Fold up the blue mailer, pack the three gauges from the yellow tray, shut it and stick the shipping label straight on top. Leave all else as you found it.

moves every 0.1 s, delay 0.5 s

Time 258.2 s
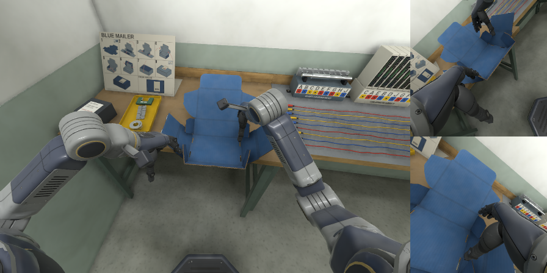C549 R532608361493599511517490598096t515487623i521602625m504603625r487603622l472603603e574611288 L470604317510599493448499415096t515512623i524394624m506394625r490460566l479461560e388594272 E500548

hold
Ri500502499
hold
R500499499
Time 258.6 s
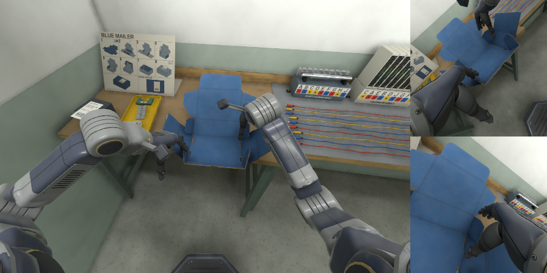C549 R534611364494599516527487595096t515490624i521602625m504603625r487603621l472602604e573612287 L474606319510599491453497412096t515512623i524394624m506394625r490460566l479461560e392593279 E500548

hold
hold
hold
R500499499
hold
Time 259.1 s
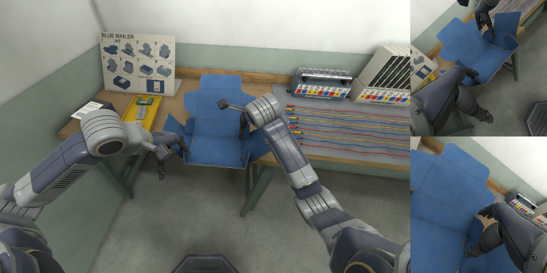C549 R534610364494599516527486595094t515491624i521599626m504603625r487603621l472602604e573613287 L474606320510599491453497412096t515512623i524394624m506394625r490460566l479461560e392593279 E500548

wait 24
R501504500492500502500t500494498i500511496m500507498r500507498l500505497 L500507499
R501508501484500504500t500493498 L501515499e499508491
R501510502481500505500r500505499l500504497 L501516499
R501509502483501505500 L500514499
R500505501490500503500l500502498 L500512499
R500500498 L501509499
R498499492501499500500 L502503503
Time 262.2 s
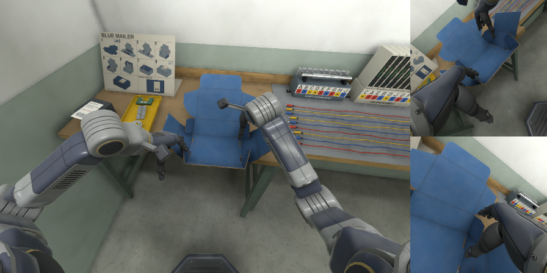C549 R534611364493599511527491596096t515490623i521600626m504604625r487605621l472603603e573612288 L474607320510599491453497412096t515512623i524394624m506394625r490460566l479461560e392594278 E500548

R496499488503498500500 L504500507m500498501
R495499486504497500500m500498501 L505500510499500500500
R495499486503497499500m500497502 L505500510m499496501
R495500486502497499500m500496502e504505494 L505501510
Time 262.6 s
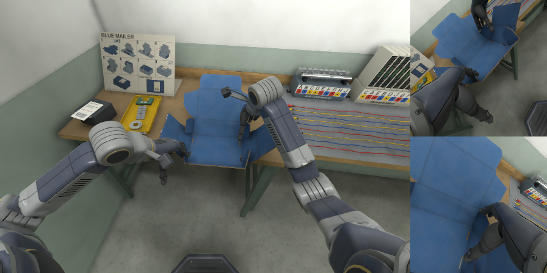C549 R534615365487598488527515595096t515484622i521605624m504610623r487610620l472605602e571606294 L474614319510599491453496412096t515512623i524394624m506394625r490460566l479461560e392598274 E500548

R495500486501497500500 L504502510
R495501486500497501500m500495501 L505503509m499499500
R495502486499496501500m500494501 L505503509
R495503486498496501500 L505504508m500501500
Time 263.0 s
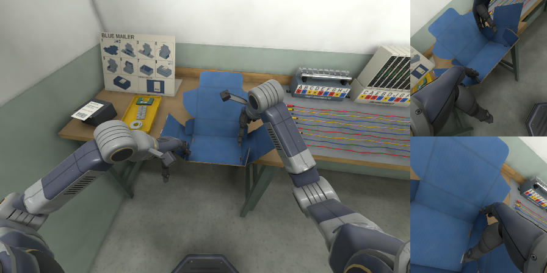C549 R533614361487599492524511596096t515484622i521605624m504612623r487610620l472605602e572609292 L476614323511599491453498412096t515512623i524394624m507396625r490460566l479461560e393598276 E500548

R494503486496497501500 L505504509m500502500
R494504486495497501500m500495502 L505504509
R495505488497497501500 L505504508m500502501
R496508490504498499500m501496501 L504503505m501501501e502496505
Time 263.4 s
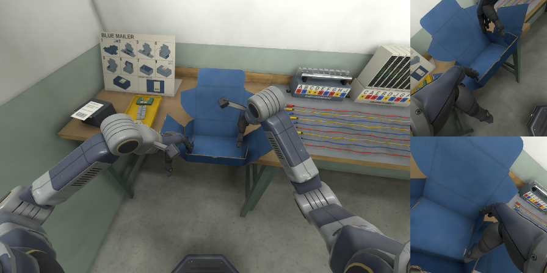C549 R531613355488599495520508598096t515484622i521605624m504612623r487610620l472605601e573611289 L478614327511599492453498412096t515512623i524394624m506391625r490460566l479461560e395597280 E500548

R497511493512499497500 Lm501499501
R498513496516500497500m502497501
R499513498516500497500
R499509498509500498500
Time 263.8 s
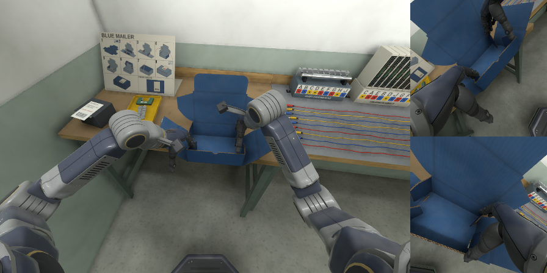C549 R528614349488599491515511598096t515484622i521605624m503609624r487610620l472605601e572613287 L480615332511599492454498411096t515512623i524394624m506394625r490460566l479461560e397596283 E500548

R500505499502499500500m501499501
hold
Lm499500500
Rm500499501l499504498
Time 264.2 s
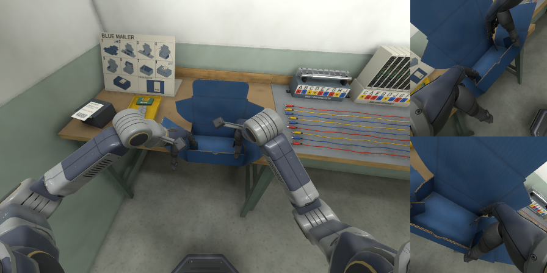C549 R527617348491599508514494599096t515484622i521605624m504608624r487610620l472605601e572620278 L480616333511599492454498411096t515512623i524394624m507394625r490460566l479461560e397596284 E500548

Lt500498501i500503501m499501501
Rm499499501l500502499 L500495498t500486501i500512501m500509500
Rm499499500l500499500 L500484498t500484501i500515501m500512500
L495476501501505500500t500488501i500512500m500511500
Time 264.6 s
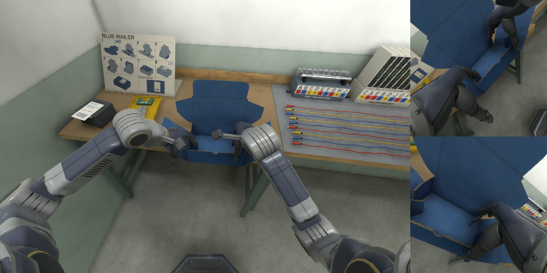C549 R528619348493598517513484598096t515484622i521605624m505609624r487610620l472605601e572623272 L480616333511599492454498411096t515512623i524394624m507394625r490460566l479461560e397596284 E500548

L486473505504511500500i500511500m500512500
L474477510506519499500t500499498i500512500m500512500
Rt501502500l500502499 L463483515509527499500t500499498i500511500m500512500
L457487518511531498500t500493499i500511500m500512500
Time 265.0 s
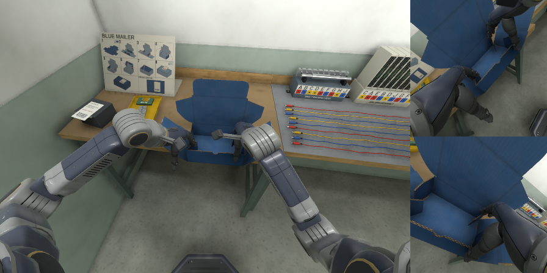C549 R527619348493598517513484598096t515484622i521605624m505609624r487610620l472609599e572623272 L480615333511599491454497412096t515509624i524399626m506396626r490460566l479461560e397595284 E500548

Rt500502499 L457490519511532497500t500489500i500505500m500511500
R500502500l499502498 L458497522509532495500t500489500i500504500m500505500
Rt500501500 L459505526507532491500t500489500m500504500
Rm500497502l499502498 L463509526505529489500t500496499i500505499m500503499
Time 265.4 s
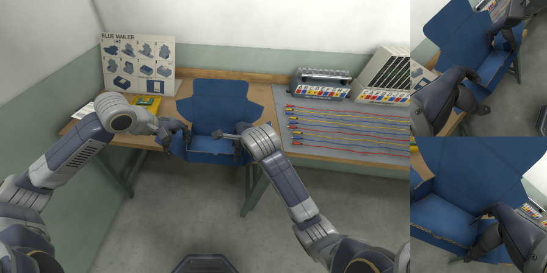C549 R527619348493598517513484598096t515483621i521605624m504610623r487610620l472604602e571623272 L474605335510599495440502420066t515496625i524417626m506413625r490460566l479461560e393591283 E500548

Rl499504498 L468511524503525490500t501485497i499510498m500510497r500500498l500500498
L472513521502523491500t500498500i500501500m500501500r499500500l501500500
Rt500501501l500502498 L479520518502519493500t500490499i500502500m500503500r500500499l500500499
Rl500499500 L485530514502514494500t499505501i500494501m500495501r500500501l500500501
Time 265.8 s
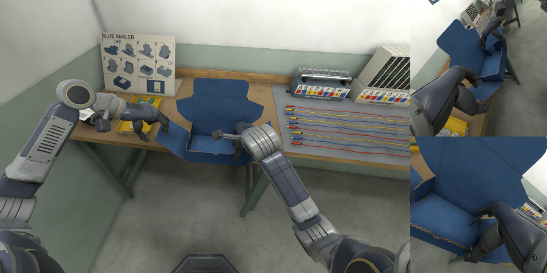C549 R528619348493598517513484598096t515485620i521605624m504611623r487610620l472606601e572623272 L455601345515599504411515457045t515486625i524426626m506426625r490460566l479461560e390592277 E500548

Rm500497501 L493537507501508497500m500496501e512498513
L500537502
L502524500
L502509499
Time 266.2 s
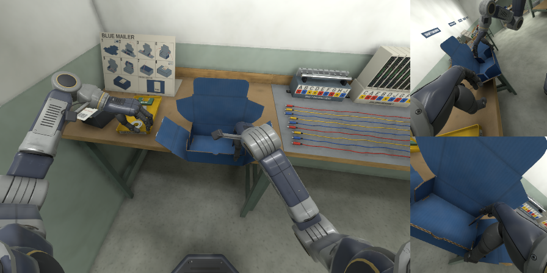C549 R528619348493598517513484598096t515485621i521606624m504611624r487610620l471608600e572623272 L441605355532595499405532496026t516474623i523434624m506433624r490460565l479461559e395589286 E500548

hold
Rm501496500
L502498499
L513492499500500499500
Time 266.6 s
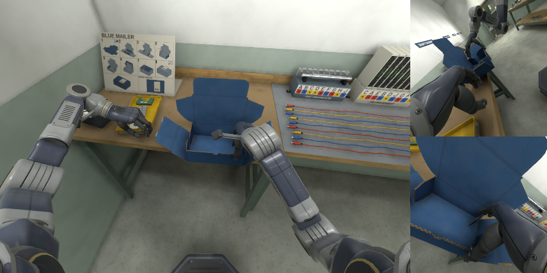C549 R527618348493598517513484598096t515484621i521606624m504610624r487610620l472607600e572623272 L438619359538592496408538510035t515478624i523428625m506428625r490460566l479461560e400588292 E500548

L527486498500500498500
L535483497500500498500
L536482496500500498500e504504501
L536483496500500498500e504502502
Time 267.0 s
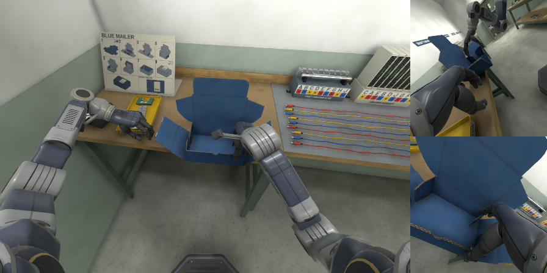C549 R527618348493598517513484598096t515484621i521606624m504610624r487610620l471607600e572623272 L438622359537593496408538510036t515479624i523428625m506428625r490460566l479461560e400589292 E500548

Rm501497502 L535485496500500498500
L534487496
L532489496
L530491496500500499500
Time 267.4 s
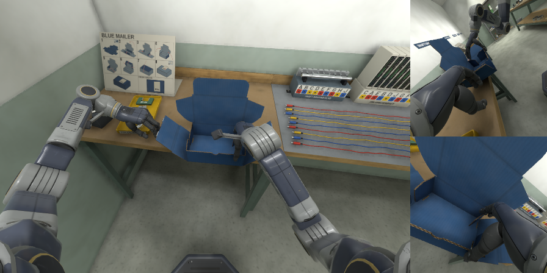C549 R527618348493598517513484598096t515484621i521606624m504610623r487610620l471607600e572623272 L447617358539592496409539510036t515479624i523428625m506428625r490460566l479461560e402591292 E500548

L528493497
L527498497e506501504
L527503497
Rt499500500 L524509497
